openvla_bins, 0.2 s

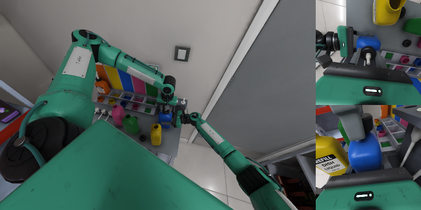R 43 96 768, -93 3 37, 23 -74 63, 63. L 50 37 694, 0 65 76, -97 -19 16, 44. Base. Camera 734, 0 -65 -76

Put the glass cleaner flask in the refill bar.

128 128 128 128 128 129 221 128 128 128 128 128 128 89 128 128 128
